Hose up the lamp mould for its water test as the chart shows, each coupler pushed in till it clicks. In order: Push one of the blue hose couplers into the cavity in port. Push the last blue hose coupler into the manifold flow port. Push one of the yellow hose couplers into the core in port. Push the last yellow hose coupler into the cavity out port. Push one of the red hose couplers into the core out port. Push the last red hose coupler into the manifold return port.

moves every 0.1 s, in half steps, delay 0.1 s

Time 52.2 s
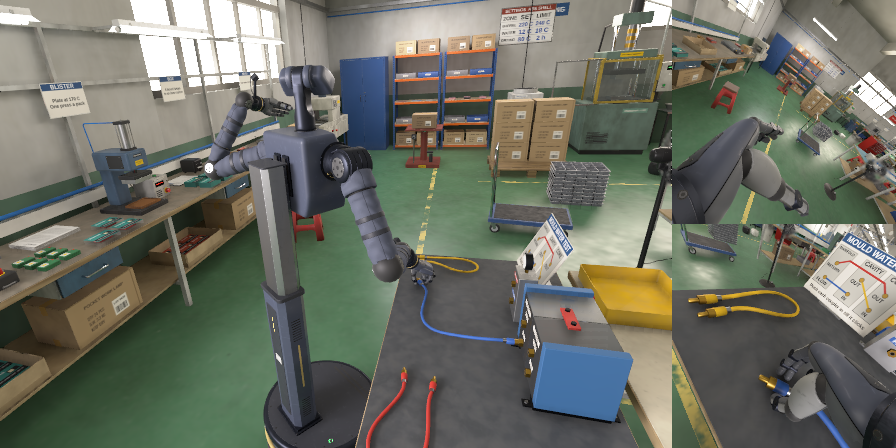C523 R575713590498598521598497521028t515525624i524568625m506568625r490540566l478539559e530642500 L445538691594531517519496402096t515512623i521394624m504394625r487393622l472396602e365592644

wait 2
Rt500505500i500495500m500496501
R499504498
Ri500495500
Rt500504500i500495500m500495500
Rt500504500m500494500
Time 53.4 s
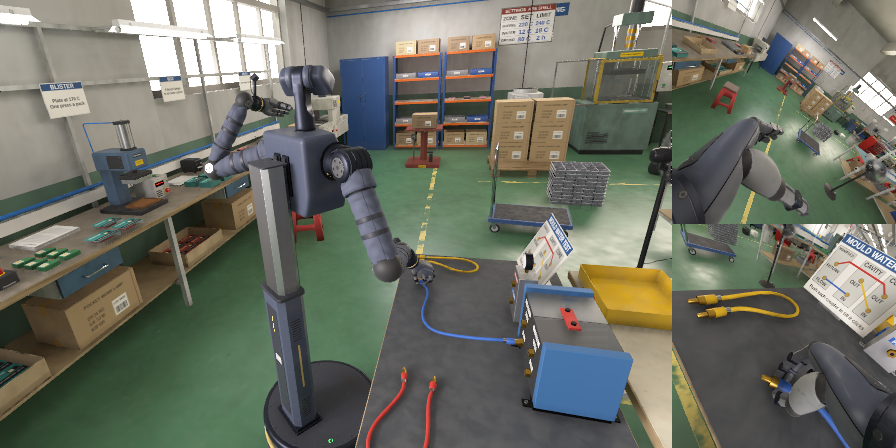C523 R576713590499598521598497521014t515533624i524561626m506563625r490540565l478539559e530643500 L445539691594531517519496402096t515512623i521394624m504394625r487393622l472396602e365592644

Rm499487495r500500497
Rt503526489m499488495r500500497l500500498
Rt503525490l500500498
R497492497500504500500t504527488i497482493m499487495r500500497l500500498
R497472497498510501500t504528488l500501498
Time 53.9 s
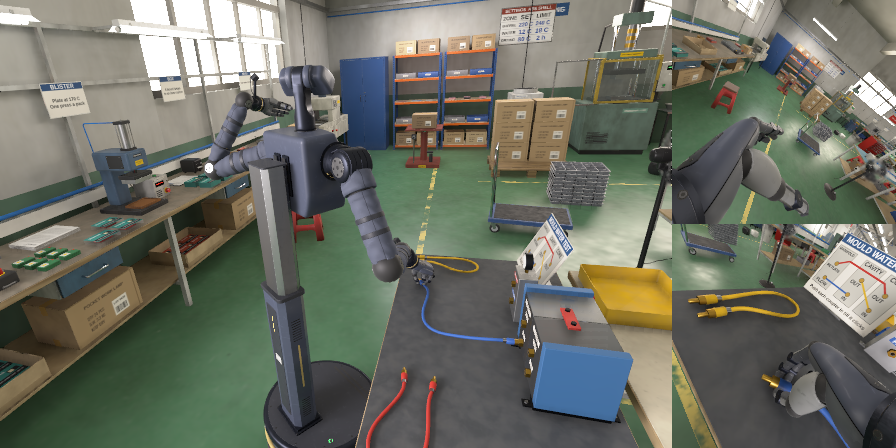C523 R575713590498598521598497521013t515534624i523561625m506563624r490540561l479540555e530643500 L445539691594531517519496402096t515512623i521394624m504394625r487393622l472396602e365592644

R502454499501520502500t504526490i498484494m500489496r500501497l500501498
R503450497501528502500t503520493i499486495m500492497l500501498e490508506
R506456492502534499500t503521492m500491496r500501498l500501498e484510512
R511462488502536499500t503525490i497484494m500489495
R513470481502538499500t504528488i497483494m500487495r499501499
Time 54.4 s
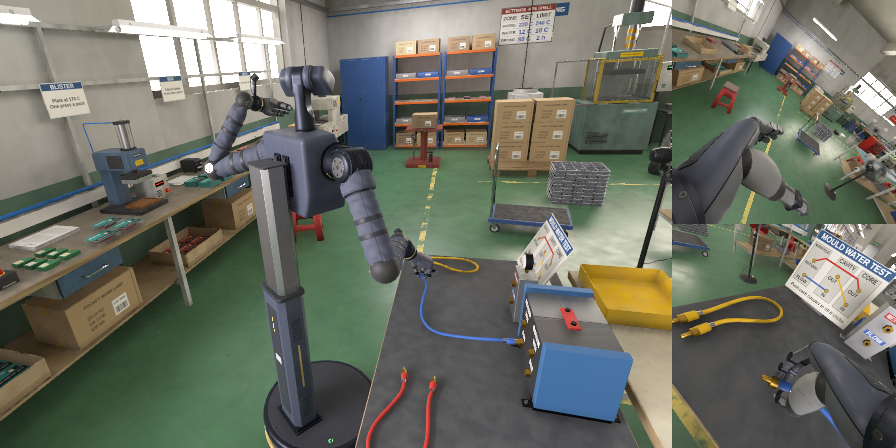C523 R576703589502598522600497501013t515533624i524560625m506563625r490541557l478541552e526644501 L445538691594531517519496402096t515512623i521394624m504394625r487393622l472396602e365592645

R517472477503538497500t504529487i497483493m499487494
R522474473503538495500t505529487r499502499
R524476469503536495500
R525480468503536495500t504522491i497487495m500490496
R528482465503538495500t504520492i497488495m500491496e493506514
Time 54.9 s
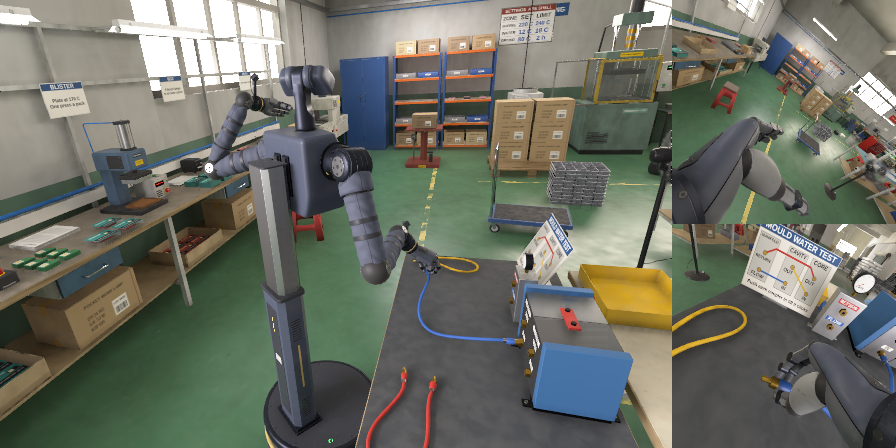C523 R581695583513597522594495467012t514534624i524560625m506562625r490543556l478542551e520647505 L445538691594531517519496402096t515512623i521394624m504394625r487393622l472396602e365592644

R530484464502538496500t504522492i497487495
R534484463502536496500t504521492
R536488459502536496500
R537492457503538497500
R537494457503538500500
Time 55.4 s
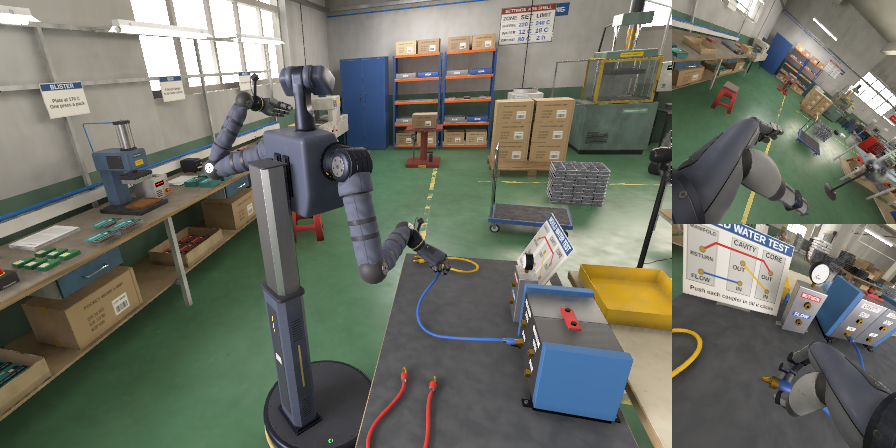C523 R590691572524595519577493437013t514533624i523560625m506562625r489543556l478542551e518648509 L445538691594531517519496402096t515512623i521394624m504394625r487393622l472396602e365592644

R537496457503538500500e511506522
R537500457503538500500e515504521
R537502457504536502500
R537504457504536505500
R536508459504538505500
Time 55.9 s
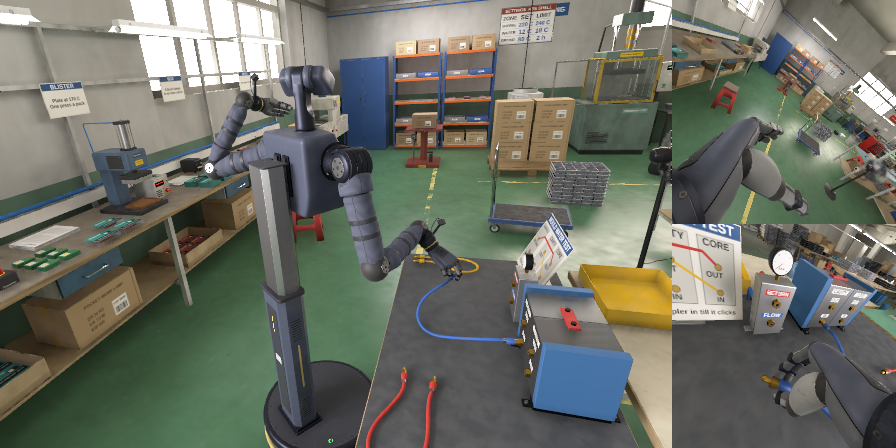C523 R601690561529595513551496414013t514533624i523560625m506562625r489543556l478542551e521650515 L445538691594531517519496402096t515512623i521394624m504394625r487393622l472396602e365592645

R537510460504538505500t505522492
R535512461504536505500i498486495
R534514463505536506500t505525490i498485494m500490496
R532514464505536506500t504524491
R532514467505536506500t505525490e539492527
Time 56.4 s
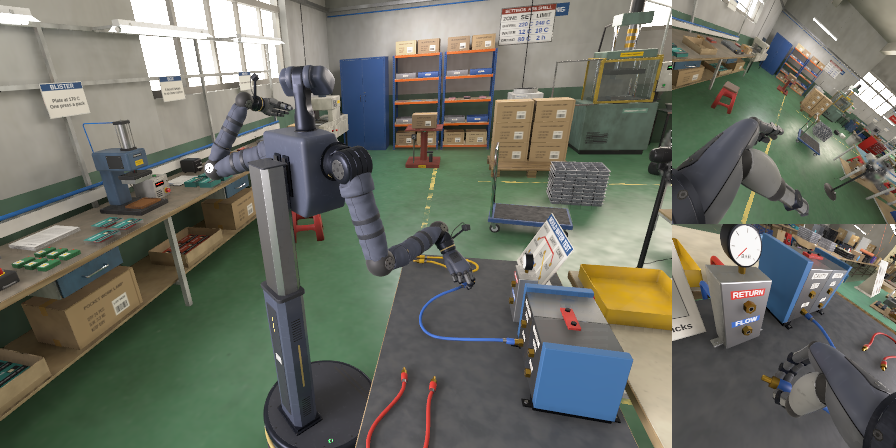C523 R610694550527596508520502402013t515533624i523560625m506562625r489543556l478542551e527650524 L445539691594531517519496402096t515512623i521394624m504394625r487393622l472396602e365592645

R533516468505536506500t505528488i497483493m499488495
R536516469505536503500t506530487m499487494
R539516472505538503500
R542514475504536502500
R545514479504532502500
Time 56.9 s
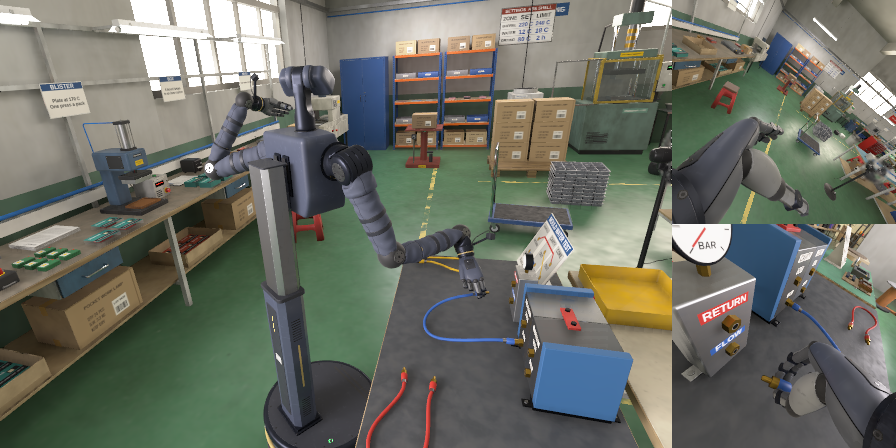C523 R620698541525597504486508401012t515533624i523560625m507562625r489543556l478542551e538647532 L445538691594531517519496402096t515512623i521394624m504394625r487393622l472396602e365592644

R544512483503524500500
R541508486502516499500
R529504488500508500500
R516502494500504500500
R507500499t506526489i497484493m499489495
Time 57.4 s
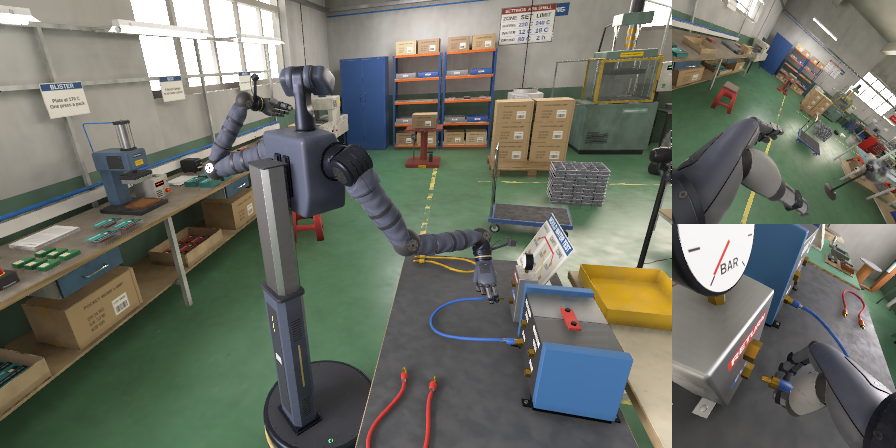C523 R630701537525597501467509406012t515533624i523560625m507562625r489543556l478542551e551641538 L445538691594531517519496402096t515512623i521394624m504394625r487393622l472396602e365592644

R503500500t505521492i498487495m499492497
Rt505522492i498486495
R502500499t505521492i498487495
hold
hold
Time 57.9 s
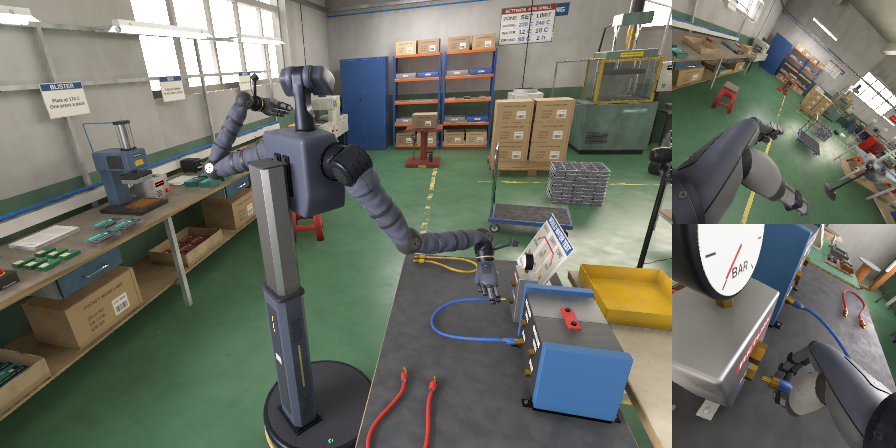C523 R631701537525597501466509406013t515533624i524560625m507562625r489543556l478542551e552640538 L445539691594531517519496402096t515512623i521394624m504394625r487393622l472396602e365592644

hold
R503498500501500502500t505524491i498485494m499490496
R507498496t505527489i498483493m499489495
R510498496501498504500t506529487i497482492m499487494
R510500496t505523491i498486494m499491496
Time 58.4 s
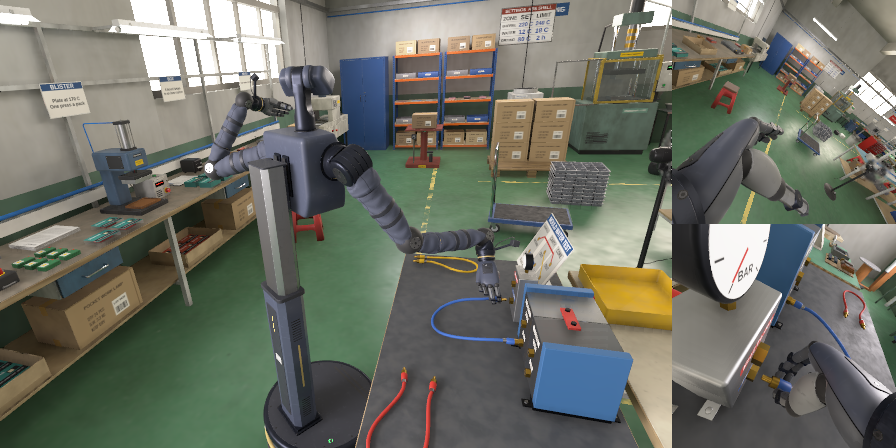C523 R632701537524597501466510406013t515533624i524560625m506562625r489543556l478542551e553639538 L445538691594531517519496402096t515512623i521394624m504394625r487393622l472396602e365592645

R509500498t505522492i498486495
R507500496t505521493i498487495m500492497
R506500498t505521492
R506500498
R507498499
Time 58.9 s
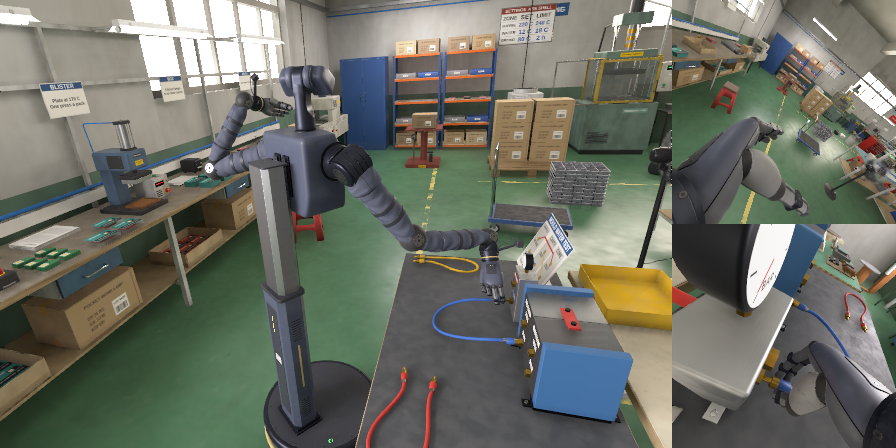C523 R634701536523597502467509406013t515533624i523560625m507562625r489543556l478542551e556637539 L445538691594531517519496402096t515512623i521394624m504394625r487393622l472396602e365592645

R506498498t505522491i498486494m499491496
R504498499t506525490i498484494m499490496
Rt506528488i498483493m499488495
Rt506530487i497482493m499487494
hold
